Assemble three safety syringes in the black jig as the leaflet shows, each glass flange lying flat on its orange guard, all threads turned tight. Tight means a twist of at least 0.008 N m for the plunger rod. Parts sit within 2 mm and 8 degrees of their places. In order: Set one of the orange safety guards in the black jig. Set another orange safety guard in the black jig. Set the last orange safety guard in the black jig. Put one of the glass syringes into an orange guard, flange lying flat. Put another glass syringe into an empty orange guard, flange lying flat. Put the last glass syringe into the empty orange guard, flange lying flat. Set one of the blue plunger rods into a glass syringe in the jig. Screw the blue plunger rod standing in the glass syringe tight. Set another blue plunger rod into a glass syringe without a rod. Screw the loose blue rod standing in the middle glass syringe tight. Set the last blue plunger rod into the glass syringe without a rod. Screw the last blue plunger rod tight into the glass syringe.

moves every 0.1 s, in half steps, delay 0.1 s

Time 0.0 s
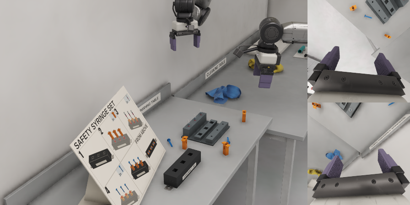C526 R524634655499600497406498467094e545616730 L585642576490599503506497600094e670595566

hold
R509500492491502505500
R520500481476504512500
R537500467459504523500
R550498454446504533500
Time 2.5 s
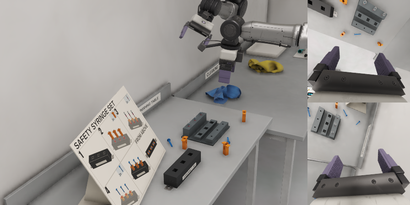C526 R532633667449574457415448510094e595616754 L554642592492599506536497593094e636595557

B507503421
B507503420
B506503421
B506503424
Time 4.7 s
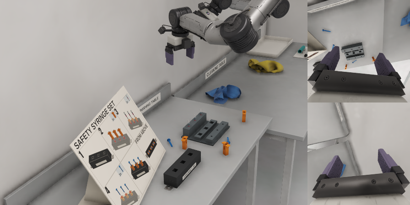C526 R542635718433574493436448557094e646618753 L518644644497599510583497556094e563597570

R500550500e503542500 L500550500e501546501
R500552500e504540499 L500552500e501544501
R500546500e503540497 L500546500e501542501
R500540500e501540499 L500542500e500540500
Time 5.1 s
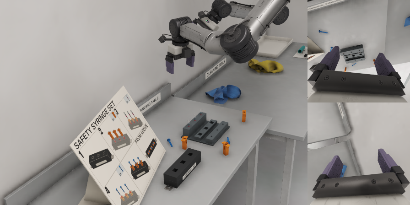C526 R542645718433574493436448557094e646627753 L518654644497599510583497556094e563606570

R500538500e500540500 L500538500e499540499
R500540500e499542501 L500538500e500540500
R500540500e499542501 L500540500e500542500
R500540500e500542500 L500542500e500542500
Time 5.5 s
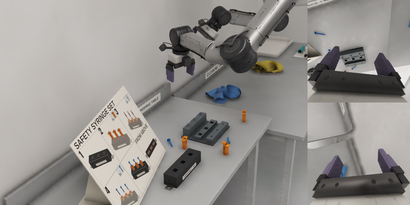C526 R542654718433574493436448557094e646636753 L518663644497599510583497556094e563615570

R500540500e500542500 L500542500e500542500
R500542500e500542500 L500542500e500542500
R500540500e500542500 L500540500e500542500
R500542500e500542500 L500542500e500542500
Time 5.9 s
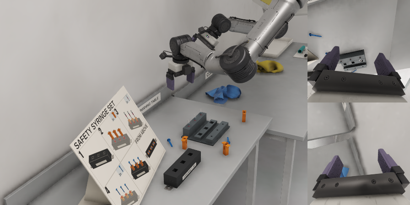C526 R542663718433574493436448557094e646645753 L518672644497599510583497556094e563624570

R500542500e500542500 L500542500e500542500
R500540500e500542500 L500540500e500540500
R500534500e499542501 L500534500e499538499
R500524500e497538503 L500524500e497534497
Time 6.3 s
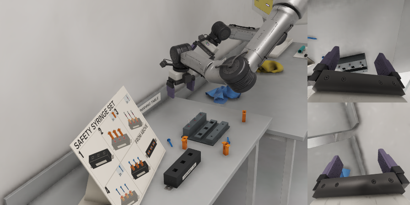C526 R542672718433574493436448557094e646654753 L518681644497599510583497556094e563633570

R500512500e497522503 L500512500
hold
hold
hold
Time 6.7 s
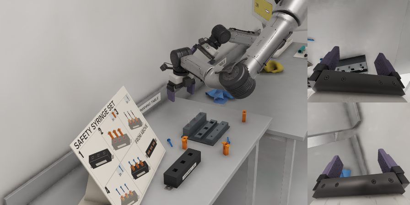C526 R542675718433574493436448557094e645659754 L518684644497599510583497556094e562638570

hold
L499502476503494503460
L498504446504486504460
L498506414507478507460
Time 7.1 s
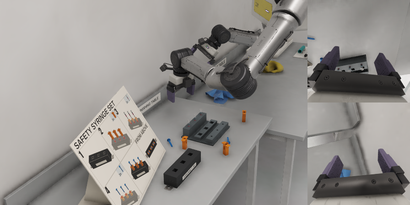C526 R542675719433574493436448556094e646659754 L518685641495599511581498559094e563638568

L496508395510474510500
L495508383511470512500
L495508383510468513465
L495510383510468513500
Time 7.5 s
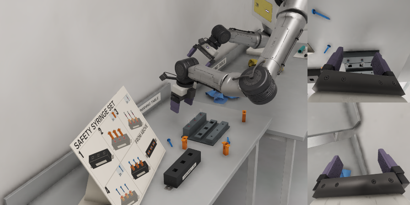C526 R542675718433574493436448557094e645659754 L517686618485598516567498574072e576635551

L495512383507470513500
L495514385507472513500
L495516394507474513500
L496520418504478510500
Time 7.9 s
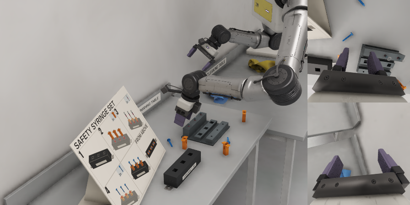C526 R542675718433574493436448557094e645659754 L516689593472595517549499587051e590630537

L497520442501482507500
L498518469500490506500
L499514484500494503500
L499508496
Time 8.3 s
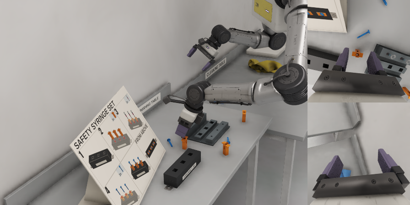C526 R542675718433574493436448557094e645659754 L515693581466593515540500592051e597628533

hold
hold
L501502501
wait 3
L501514501501506501494
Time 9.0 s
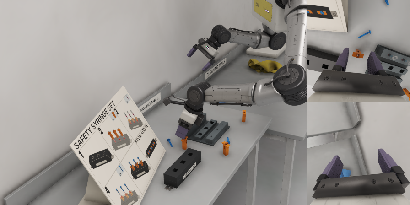C526 R542675718433574493436448557094e645659754 L515693581466593514539500592051e598628533

L500528503501510501500
L501538504
L500540503
L500530500
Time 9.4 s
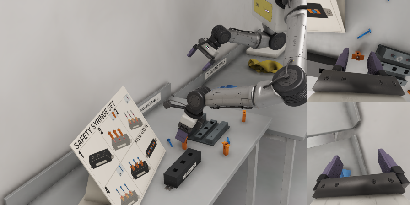C526 R542675718433574493436448557094e645659754 L515699582466593516543500590047e597630534

L500516500
hold
hold
L500500500500500500485
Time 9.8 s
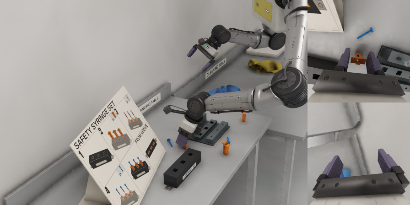C526 R542675718433574493436448557094e645659754 L515703582466592516543500590045e597632536

hold
hold
hold
hold
hold
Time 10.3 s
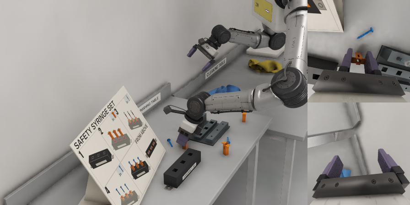C526 R542675718433574493436448557094e645659754 L515703582466592516543500590034e597632536

hold
L500500500500500500495
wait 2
L497482489
L492464472500502500500
L486454439500504500500
L480454416500506500500
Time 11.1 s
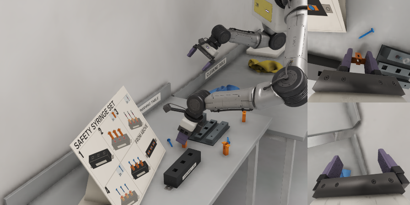C526 R542675718433574493436448557094e646659754 L514699579466592517543500590034e598629534

L477456401500508500500
L475458396500508500500
L475464393500508500500
L477468395500508500500
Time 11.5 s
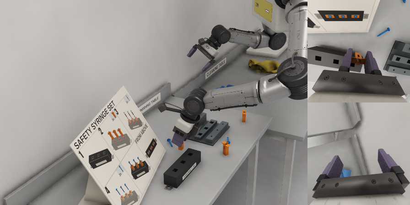C526 R542675718433574493436448557094e646659754 L510690559467592519548500588034e598620527

L477478398500508500500
L479492406499508501500
L484510432
L490524457
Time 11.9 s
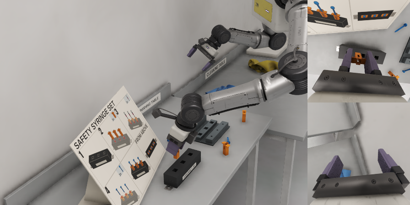C526 R542675718433574493436448557094e646659754 L505685537468592521553499585034e597616526

L495526483
L499518496
hold
L500502500
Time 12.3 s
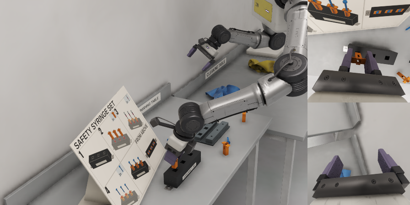C526 R542675718433574493436448557094e646659754 L503689532467592521554500584034e594618528

hold
L500502500
hold
hold
hold
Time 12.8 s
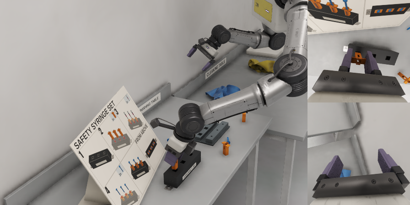C526 R542675718433574493436448557094e645659754 L503690532468592520554500584034e594618528

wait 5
L499502501501502499500
L500506503
L500510503501500499500
L501512501
L500512500
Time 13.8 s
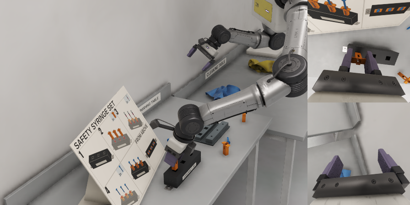C526 R542675718433574493436448557094e645659754 L503691532469592522554499584034e594619529

L499512499
L500512500
L500510500
L500510500
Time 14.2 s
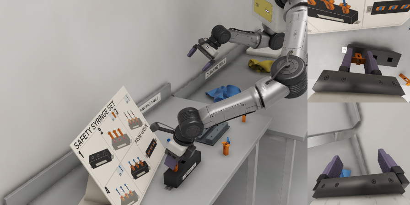C526 R542675718433574493436448557094e645659754 L503694532469592522554499584034e593620530

L500512500
L500512500
L500510500
L500506500
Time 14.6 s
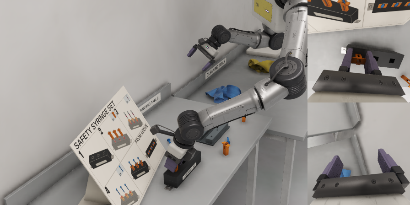C526 R542675718433574493436448557094e645659754 L503696532469592522554499584034e592621531

hold
hold
L500500500500500500510
L500500500500500500508
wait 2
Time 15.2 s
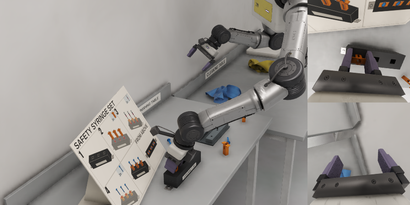C526 R542675718433574493436448557094e645659754 L503697532469592522554499584034e592622531

hold
hold
hold
hold
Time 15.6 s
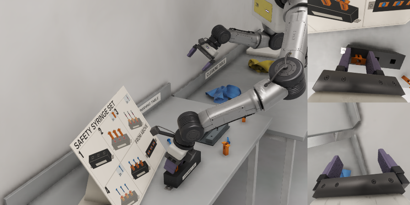C526 R542675718433574493436448557094e645659754 L503697532469592522554499584042e592622531

hold
hold
L501476501500500500490
L507454504500496500500
L527456516500474500500
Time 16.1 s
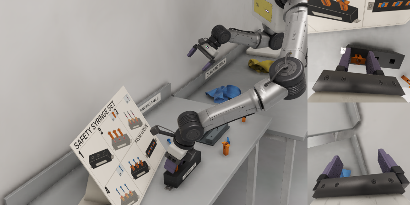C526 R542675718433574493436448557094e645659754 L503695532469592522554499584042e593621530

L547474532500452500500
L554488539501438499500e557482476
L547494535501430499500e548496487
L542496529500428500500e535504494
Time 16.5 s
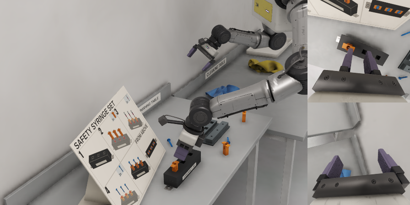C526 R542675718434574493436448557094e645659754 L512688538464593511526499597032e603615524

L545498529500426500500
L547500529501424499500
L547500529501424499500e513512505
L546500531501426499500e507516507
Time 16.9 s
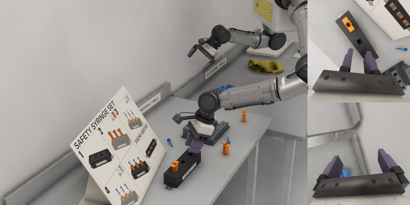C526 R542675718434574493436448557094e645659754 L521688544464593491472499596032e610616523

L547502529500426497500e505524511
L550504532500424497500
L550502532500424500500
L550504532500426500500
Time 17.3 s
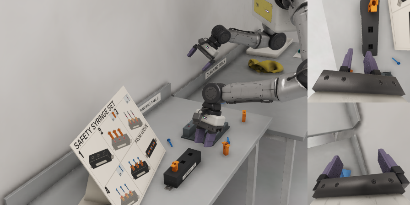C526 R542675718433574493436448557094e645659754 L532688550475593473426499567032e612621525

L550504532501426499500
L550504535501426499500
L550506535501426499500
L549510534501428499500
